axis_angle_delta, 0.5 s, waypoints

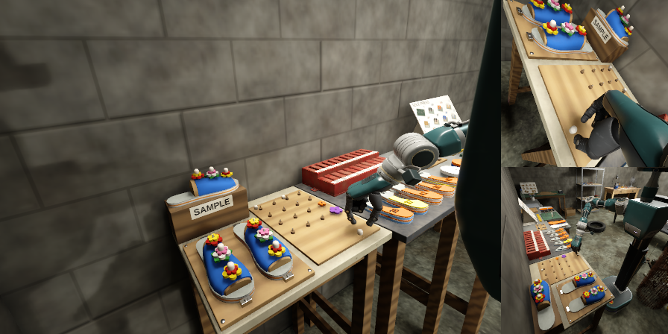R 421 -188 49, 0 -1 -100, 76 65 0, 12, tips 14 27 124, 16 65 125, 7 43 74, -10 40 66, -22 39 59. Base. Camera 39 289 419, 87 -38 -32, -42 -90 -10

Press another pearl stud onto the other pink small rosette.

position: 0.1 0.2 -2.4; thumb: 0.0 0.0 0.0; index: 0.0 0.0 0.0; middle: 0.0 0.0 -0.1; ring: 0.0 0.0 0.0; little: 0.0 0.0 0.0
base: 0.0 -0.1 0.0
